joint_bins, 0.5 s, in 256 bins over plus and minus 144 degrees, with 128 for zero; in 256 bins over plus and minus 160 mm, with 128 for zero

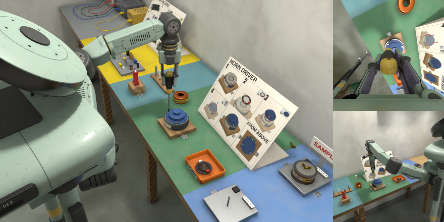R joints -72 116 81 84 65 101 -72, 706 219 235, 0 0 -100, 82 -57 0, 31. Torso joints 617. Base. Camera -5 -594 924, 51 60 -62, 76 -65 0

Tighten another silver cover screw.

127 128 128 128 128 128 73 1 127 128 128 128
